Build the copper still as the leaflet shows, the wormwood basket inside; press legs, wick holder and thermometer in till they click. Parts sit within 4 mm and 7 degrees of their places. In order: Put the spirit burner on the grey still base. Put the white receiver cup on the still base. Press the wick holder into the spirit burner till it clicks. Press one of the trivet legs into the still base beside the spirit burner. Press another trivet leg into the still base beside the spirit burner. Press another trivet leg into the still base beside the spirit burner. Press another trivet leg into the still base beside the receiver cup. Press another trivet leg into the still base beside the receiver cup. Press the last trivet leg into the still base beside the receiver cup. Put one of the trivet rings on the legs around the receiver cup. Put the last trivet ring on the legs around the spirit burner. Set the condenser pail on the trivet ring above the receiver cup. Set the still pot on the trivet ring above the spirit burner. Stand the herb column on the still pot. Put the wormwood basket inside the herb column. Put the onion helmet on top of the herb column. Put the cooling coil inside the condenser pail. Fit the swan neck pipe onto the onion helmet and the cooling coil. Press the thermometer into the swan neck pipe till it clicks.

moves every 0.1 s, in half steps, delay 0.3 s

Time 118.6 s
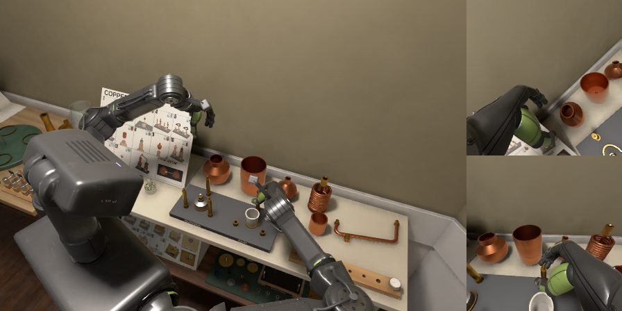C542 R525701423453580538559496580023t515528625i523566625m506567625r490541562l478540557e557657312 L478659460500600500447500415058t515490624i523417626m506417625r490460566l479461560e398647448

R508458465482504481500
R507476463476506474500r500499501
R507482463474506472500r500499501
R506484462474506472500
R506486462473506471500
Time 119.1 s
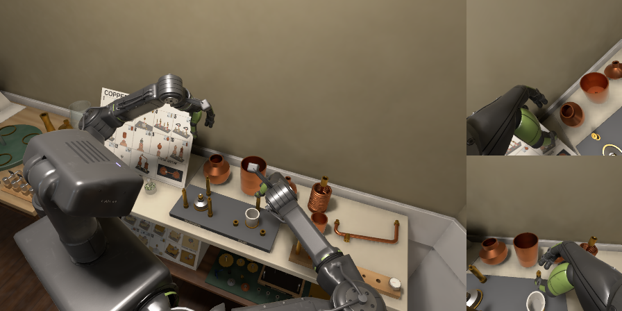C542 R527687417460585534561497579023t515528625i523566626m506566625r490541565l478540559e559646309 L478658459500600500447500415058t515490624i523417626m506417625r490460566l479461560e397647448

R507488463473508471500
R507492463473508473500e488456522
R509494462475506476500
R510498461481504479500
R507506466488502487500
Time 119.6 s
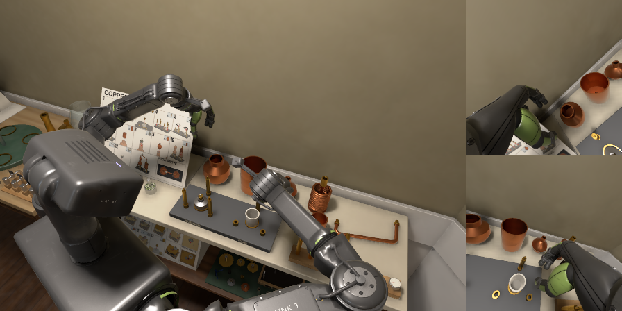C542 R530684406486598513565499576023t515528625i523566626m506566625r490540566l478540559e557635313 L478659460500600500447500415058t515490624i523417626m506417625r490460566l479461560e398647448

R505512476
R503510486
hold
hold
hold
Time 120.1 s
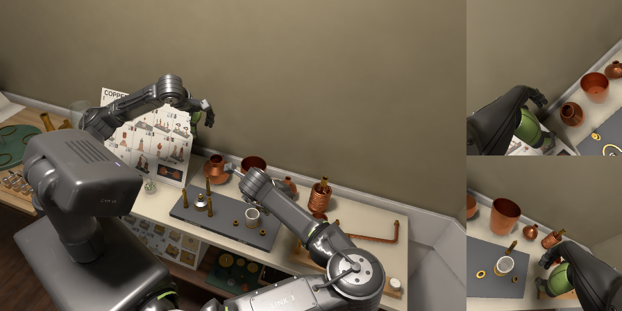C542 R532685398501600499568500574023t515528625i523566626m506566625r490540566l478540559e555630314 L478659460500600500447500415058t515490624i523417626m506417625r490460566l479461560e398647448

hold
B500498502
B500490509
B501478521
B502465532
B503454542
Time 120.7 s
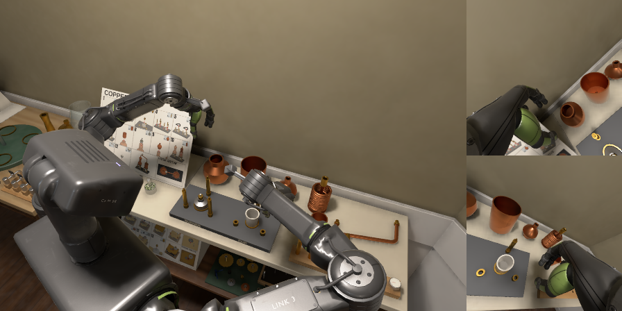C542 R532686397501600499567500574023t515528625i523566626m506566625r490540566l478540559e556630313 L477659460500600500447500415058t515490624i523417626m506417625r490460566l479461560e397647448

B504446549
B505442553
B505442554
B504444553
B504449548
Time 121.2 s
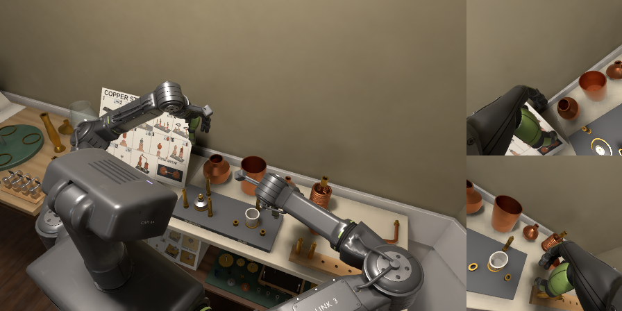C542 R540686396501600499556500583023t515528625i523566626m506566625r490540566l478540559e572630316 L476658450500600500460500408058t515490624i523417626m506417625r490460566l479461560e399647430

B503456541
B502467530
B501479519
hold
hold
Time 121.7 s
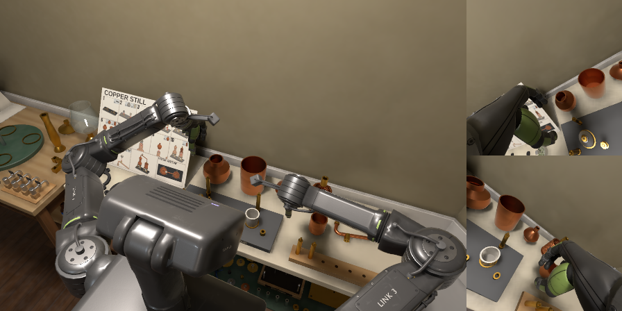C542 R548686398501600499539500592023t515528625i523566626m506566625r490540566l478540559e597630327 L476658439500600500478500402058t515490624i523417626m506417625r490460566l479461560e403647402

hold
hold
hold
hold
hold
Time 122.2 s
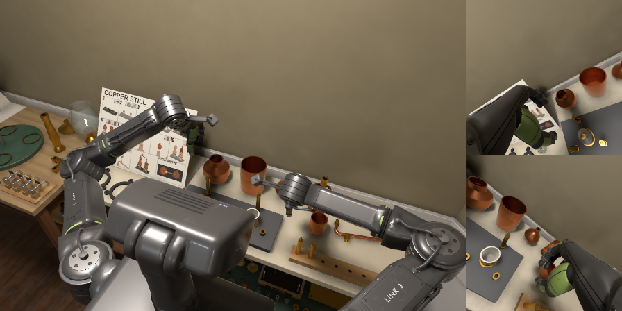C542 R547686399501600499538500592023t515528625i523566626m506566625r490540566l478540559e598630328 L474659439500600500479500402058t515490624i523417626m506417625r490460566l479461560e403647401

hold
hold
R502498495502500504500
R507500491504498509500
R515502483508498518500
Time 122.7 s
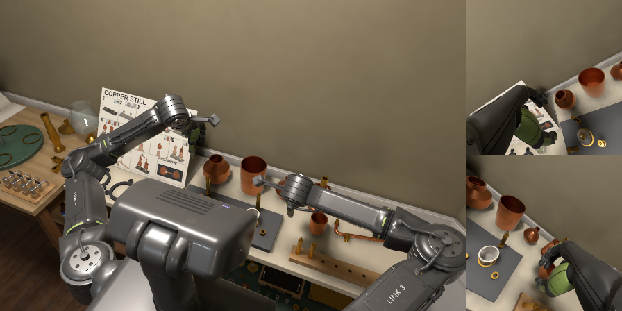C542 R548686399501600499538500592023t515528625i523566626m506566625r490540566l478540559e598630328 L475659439500600500479500402058t515490624i523417626m506417625r490460566l479461560e403647401

R520504476509496527500
R525506472511496530500
R527508471512494534500
R524508470513494536500
R524508470513496536500
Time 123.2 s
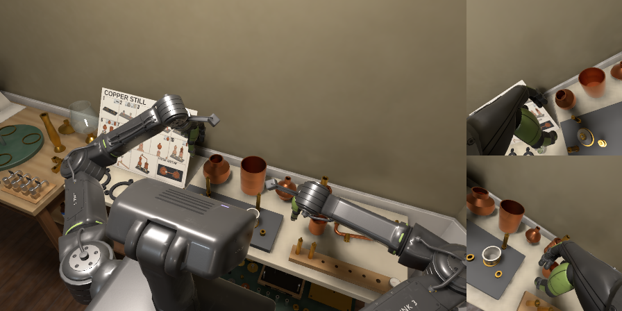C542 R550687395486599504536501593023t515528625i523566626m506566625r490540566l478540559e604634319 L475659439500600500479500402058t515490624i523417626m506417625r490460566l479461560e403647401

R523510471511496537500
R523510473511494537500
R523510473512494534500
R525512472511496532500 L499498498
R529518466508496525500
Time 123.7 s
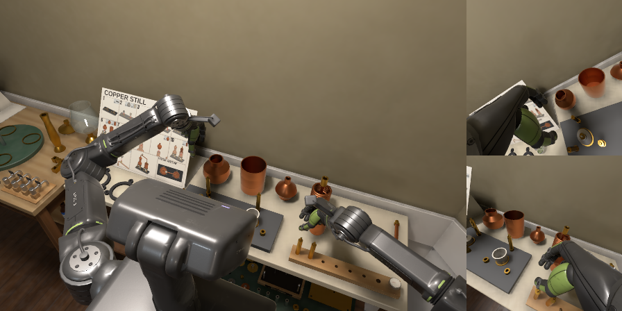C542 R556690388451586514531502595023t515528625i523566626m506566625r490540566l478540559e613646292 L475658439500600500479500402058t515490624i523417626m506417625r490460566l479461560e403647401

R529522462507498517500
R522520469
R512516482
R503510492
hold
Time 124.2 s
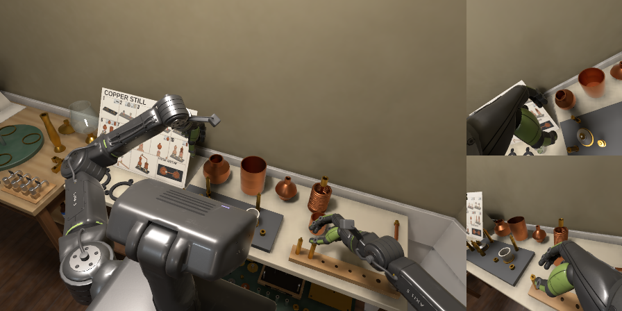C542 R563694379435574519529500596023t515528625i523566626m506566625r490540566l478540559e613649275 L475658438500600500479500402058t515490624i523417626m506417625r490460566l479461560e403647401

hold
hold
hold
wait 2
R496498500
hold
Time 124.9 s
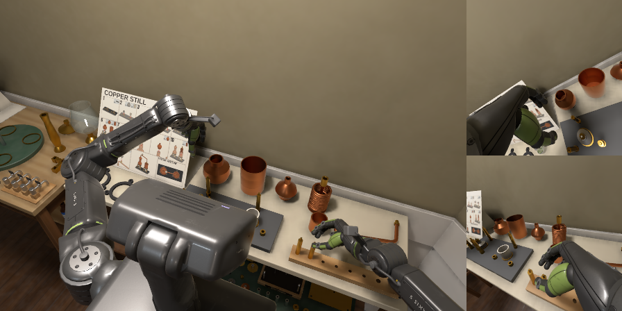C542 R564696378435574519528500596023t515528625i523566626m506566625r490540566l478540559e613650274 L475658438500600500479500402058t515490624i523417626m506417625r490460566l479461560e403647401

hold
hold
R499506498499498503500
R502514499
R502528499
R499536498
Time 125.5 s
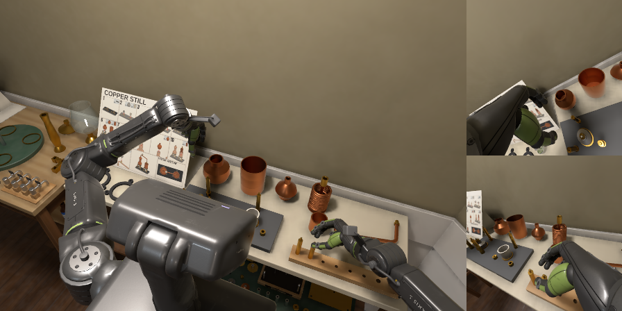C542 R564696379435573519528501596023t515528625i523566626m506566625r490540566l478540559e613650275 L475658439500600500479500402058t515490624i523417626m506417625r490460566l479461560e403647401

R497532499
R500520500
R499510498
hold
hold
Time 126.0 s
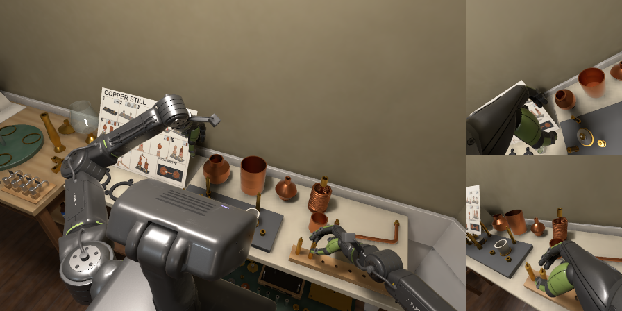C542 R564704379434573518527501596023t515528625i523566626m506566625r490540566l478540559e613652276 L475658439500600500479500402058t515490624i523417626m506417625r490460566l479461560e403647401

Rt500506500i500494500m500496501
hold
Rt499506500i500493500m500495500
Rt499505499i500493499m500494499
Rt500505500i500493500m500494500
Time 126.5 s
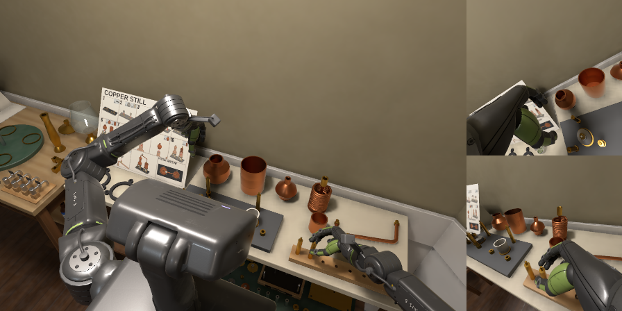C542 R564705379434573518528501596018t516531625i523563626m506564626r490540566l478540559e613652276 L475658439500600500479500402058t515490624i523417626m506417625r490460566l479461560e403647401

Rt500500499i500494500m500499500
Rt501505499i500499499m500498499
R499500498t501511496i499497497m500496497r500500498l501500498
Rt502517495i499496497m500494497r500500497
Rt501515495i499494498r500500497l501500497
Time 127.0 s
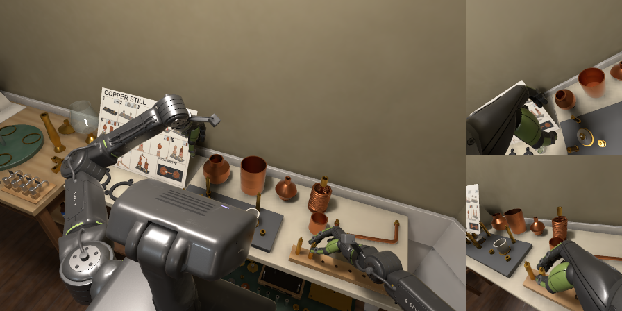C542 R564705379434573518528501596009t515533625i524555626m506559626r490540566l478540559e613652276 L475658439500600500479500402058t515490624i523417626m506417625r490460566l479461560e403647401

R497498499m499493497r500500497
Rm499492497r500500497l500500498
Rr500500497l500500498
hold
Rr500500497l500501498
R497496499
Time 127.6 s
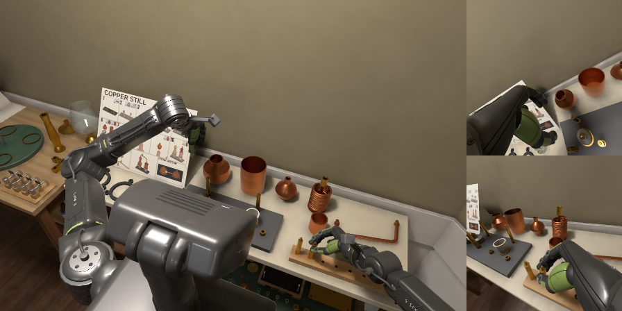C542 R564705379434573518528501596006t515536624i524555625m506560625r490540562l479540556e613652276 L475658439500600500479500402058t515490624i523417626m506417625r490460566l479461560e403647401

R497486499r500501498l500501498
R499470498
R499446498
R499422498r499501499l500501499
R495406498
R489400500
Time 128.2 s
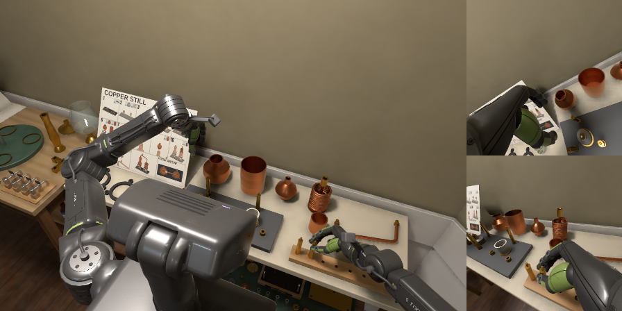C542 R564701379434573518528501596006t515536624i524555625m506559625r491541558l478541552e613651275 L475659439500600500479500402058t515490624i523417626m506417625r490460566l479461560e403647401

R470408512500498500500r500501499
R448426526499496498500e503472553
R427460537499494498500e502474577
R415492545499492498500e499480590
R407512548499490498500
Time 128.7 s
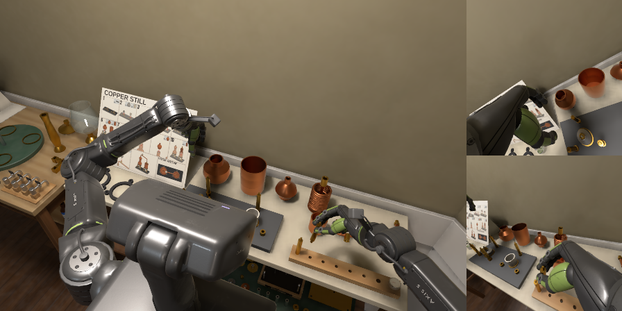C542 R562679380434573518527501596005t515537624i524555625m506559625r490542557l478542551e613647276 L475658438500600500479500402058t515490624i523417626m506417625r490460566l479461560e403647401

R409514547501490497500
R408518545501490497500
R408518545500490496500
R409518547500490496500e464500600
R411518546501490497500e454502597
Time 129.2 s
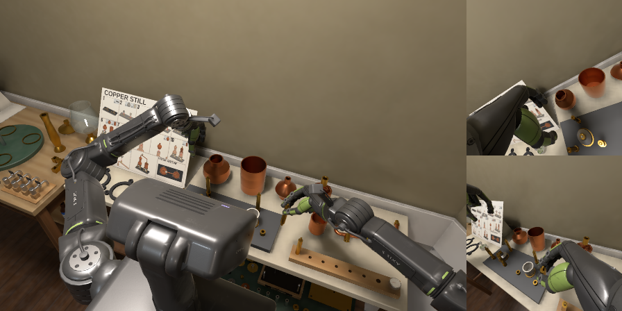C542 R539677392435575512520501598005t515537624i524555625m506559625r490542556l478542551e612643300 L475659439500600500479500402058t515490624i523417626m506417625r490460566l479461560e403647401

R416526542499492498500e452508587
R427538537499492498500
R448546526
R468548516
R485542506
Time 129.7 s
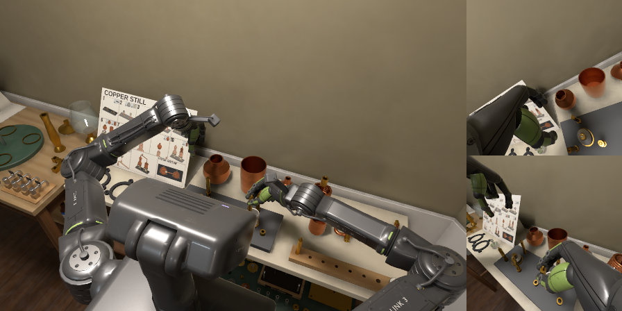C542 R515683405436577505510502599005t515537624i524555625m506559625r490542556l478542551e601643327 L475659439500600500479500402058t515490624i523417626m506417625r490460566l479461560e403647401

R496530500
R501518497
R501510497
hold
hold
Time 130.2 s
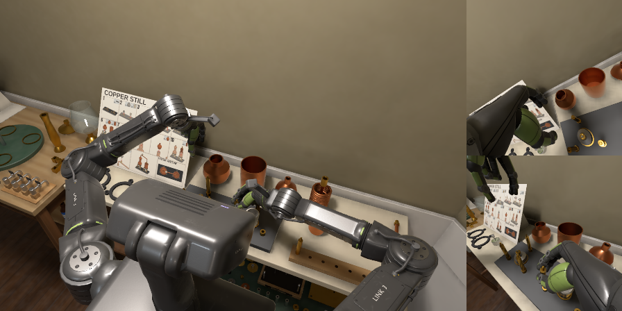C542 R507695409436577504508502600005t515537624i524555625m506559625r490542556l478542551e595652335 L475658439500600500479500402058t515490624i523417626m506417625r490460566l479461560e404647401

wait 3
Rt500512496m500492496r500501500
hold
R503498497
hold
hold
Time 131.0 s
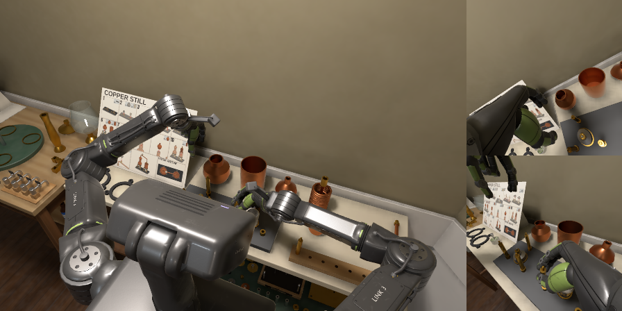C542 R507696409436577504508501600005t515537624i524555625m506559625r490542556l478542551e595652335 L475659439500600500479500402058t515490624i523417626m506417625r490460566l479461560e403647401

hold
R501500497
R502502499
R503506501
R503508501
R501508497502500499500
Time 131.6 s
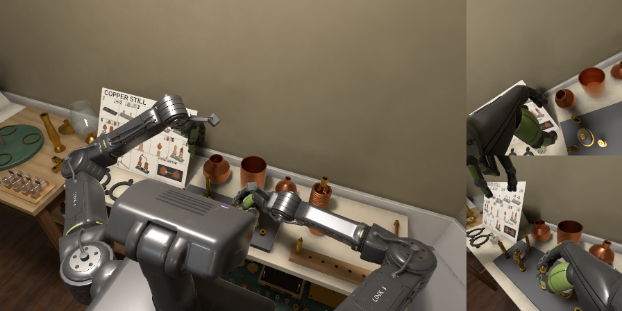C542 R507697409436577504508501600005t515537624i524555625m506559625r490543556l478542551e595652335 L475659439500600500479500402058t515490624i523417626m506417625r490460566l479461560e404647401

R498506494503500497500
R498504494505500496500
R495502493507500495500
R497504493507500495500
R498506494
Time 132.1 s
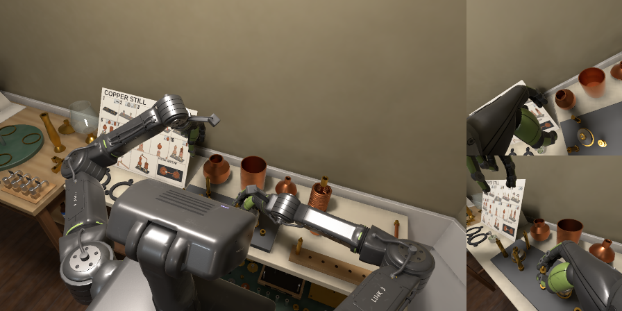C542 R507699410438578505508500600005t515537624i524555625m506559625r490543556l478542551e595654335 L475659439500600500479500402058t515490624i523417626m506417625r490460566l479461560e404647401

R501508497
R501508497
R501506497
R501498497
hold
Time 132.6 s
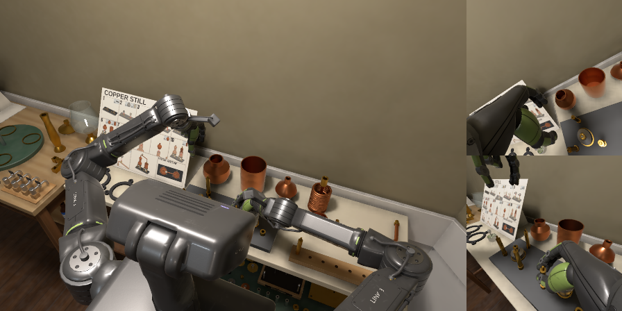C542 R506701409439579508508496600005t516537624i524555625m506559625r490543556l478542551e595656335 L475658439500600500479500402058t515490624i523417626m506417625r490460566l479461560e404647401

hold
hold
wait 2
R501498497
Rt500521492i497490496m499489495
R501504497t501530485i496486493m499485492
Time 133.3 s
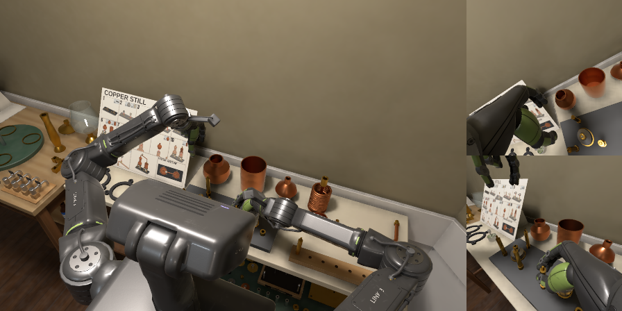C542 R507701409440579507508497600005t516536624i524555625m506559625r490543556l478542551e595656335 L475659439500600500479500402058t515490624i523417626m506417625r490460566l479461560e404647401

R501512497t502530485m499484492
R501518497t502530485i497486494m499483492
R500522496
R500522496t501529486
R504518498
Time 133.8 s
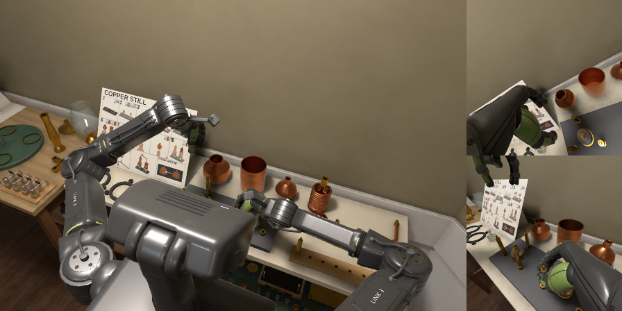C542 R507702409439579508508496600003t516538623i522554624m506559624r490543556l478542551e595657335 L475658439500600500479500402058t515490624i523417626m506417625r490460566l479461560e404647401

R506510498t503530485i498485493m500484493
R506500498
R504500498
R506500498497502499500
R505500496
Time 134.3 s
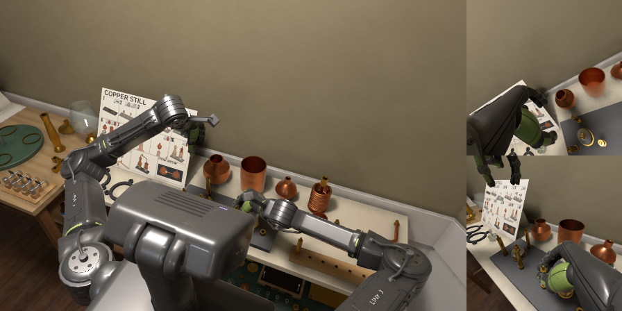C542 R506702409439579508507496600003t516538623i522554625m505558624r490543556l478542551e595657335 L475659439500600500479500402058t515490624i523417626m506417625r490460566l479461560e404647401

hold
R501498497500500500500
hold
hold
hold
R501498497500500500500
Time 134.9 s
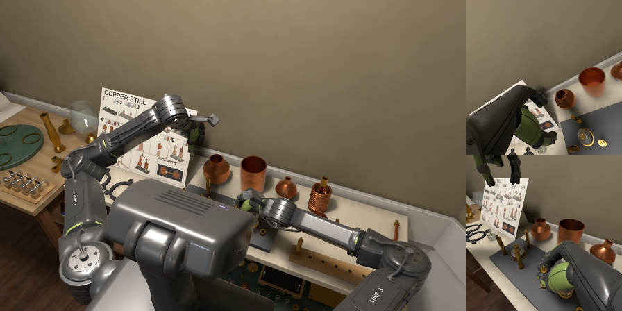C542 R506702409440580507507496600003t516538623i521554625m504558625r490543556l478542551e594656335 L475659439500600500479500402058t515490624i523417626m506417625r490460566l479461560e404647401

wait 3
Rt503529487i499486494
Rt501515495i500493498m501492497
Rt500499500i499500500m500500501
Rt500498500i498503500m500502500
Rt500497500i499504500m499504500
Rt500492500i500509500m500508500r500499502l500499502
Rt499492500i501510500m501508500r500497504
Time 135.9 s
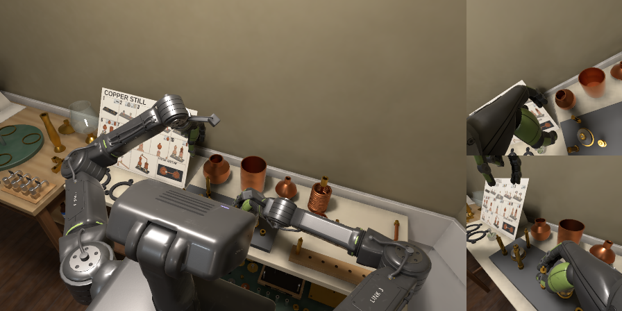C542 R506701409440580507507496600006t516536624i522555625m505559625r490543556l478542551e594656335 L475659439500600500479500402058t515490624i523417626m506417625r490460566l479461560e404647401

Rt499495500m502503500r500498506l501498505
Ri501502500m501499500r500499503l500499504
R501492497i501500500m501498500r500500502l500500503
R503482497501502502500r500500502l500500502
R510468494
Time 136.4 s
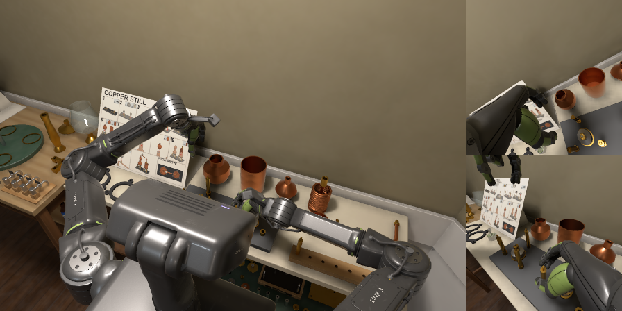C542 R506702409440580507507497600024t515528624i522566625m506567625r490540561l478540555e594656335 L475659439500600500479500402058t515490624i523417626m506417625r490460566l479461560e404647401

R521454487500500500500r500500502l500500501
R544456475499502503500r500500502l500500501
R568474461498506505500r500500502
R586490451499510509500
R589496448500512511500r500500501l501499501
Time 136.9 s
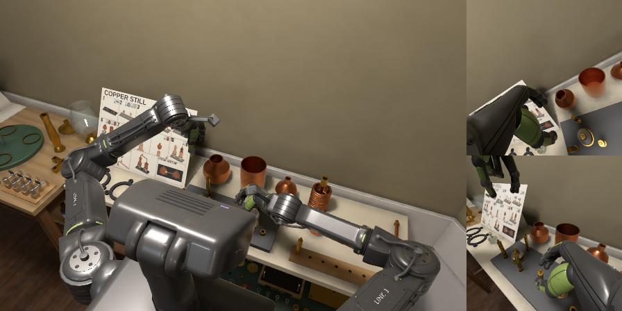C542 R509694407440579508508496600023t515528624i523566625m506566625r490540564l478540558e596653333 L475659439500600500479500402058t515490624i523417626m506417625r490460566l479461560e404647401

R589498448501512513500e544496397
R587500448499512513500
R586502451499514513500
R586504451499514513500
R580506453499510509500
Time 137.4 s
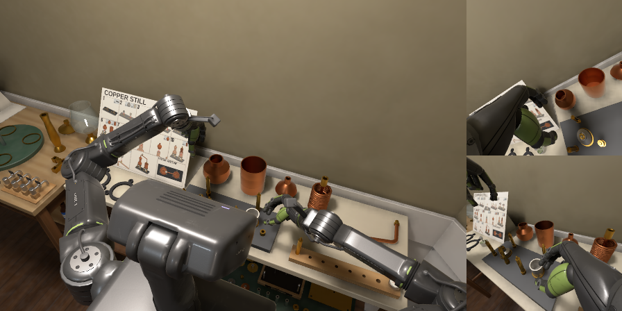C542 R534692394433573515520498598023t515528624i523566625m506566625r490540566l479539559e611651304 L475659439500600500479500402058t515490624i523417626m506417625r490460566l479461560e404647401

R567510459498504505500
R547512472499502503500
R526512485
R510510494
hold
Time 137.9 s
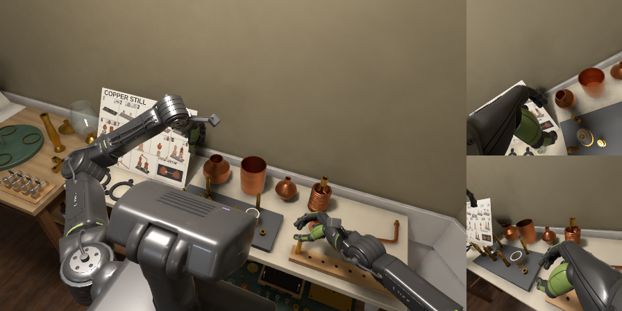C542 R554694383429567521528501596023t515528624i523566625m506566625r490540566l479539559e613650281 L475658438500600500479500402058t515490624i523417626m506417625r490460566l479461560e404647401

hold
hold
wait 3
R496498500
hold
R496498500
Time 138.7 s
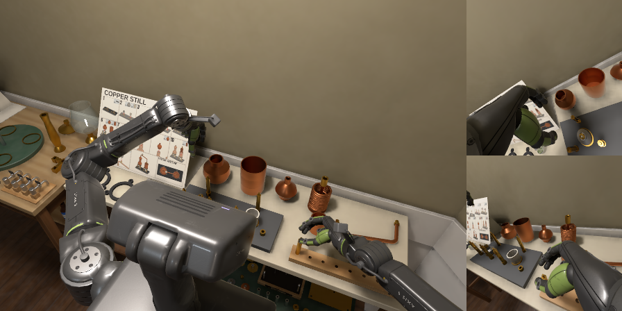C542 R555696382429567520528501596023t515528624i523566625m506566625r490540566l479539559e613651280 L475658439500600500479500402058t515490624i523417626m506417625r490460566l479461560e404647401

hold
hold
hold
R501506497
R501514497501498502500
R501528497
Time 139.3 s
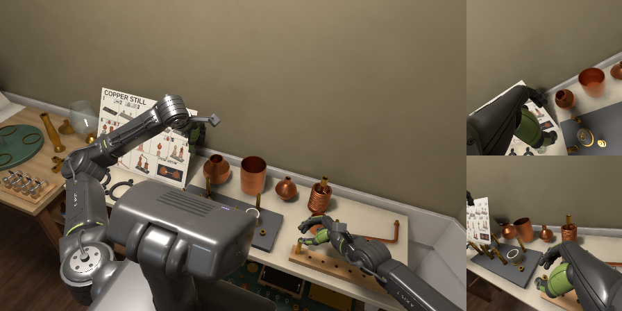C542 R555696382429567520528501596023t515528624i523566625m506566625r490540566l479539559e613651281 L475658439500600500479500402058t515490624i523417626m506417625r490460566l479461560e404647401

R499538498
R499532498
R499520498
R497508499
R497502499
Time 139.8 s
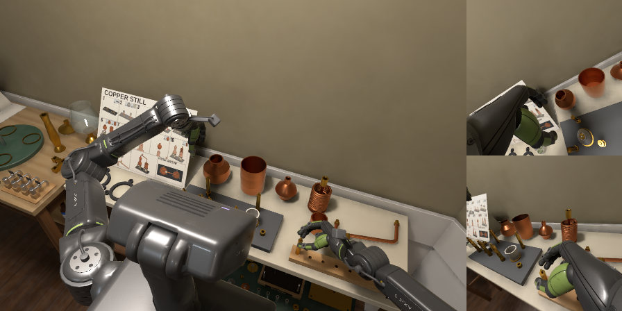C542 R555703382428567520527501596023t515528624i523566625m506566625r490540566l479539559e613653281 L475658439500600500479500402058t515490624i523417626m506417625r490460566l479461560e404647401

hold
Rt500504500i500496500m500496500
hold
Rt500504500i500496500m500495500
Rt500504500i500496500m500495500
R499500498i500496500m500495500
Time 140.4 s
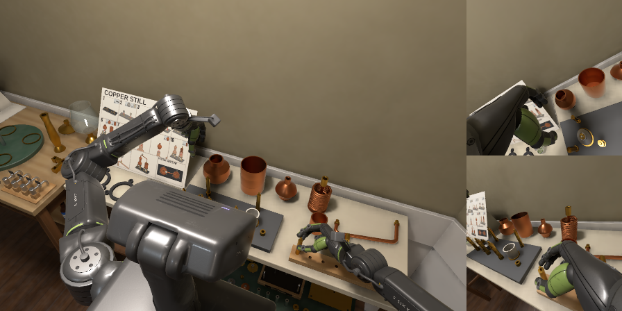C542 R555705382428567520527501596021t515529624i523565625m506565625r490540566l479539559e613654282 L475658439500600500479500402058t515490624i523417626m506417625r490460566l479461560e404647401

Rt500504500i500496500m500495500
Rt500499500i500496500m500501500
Rt500501500i500499500m500499500
R497498499t500507498i500498499m500496498r500500499
Rt501513496i499496498m499494497r500500497l500500497
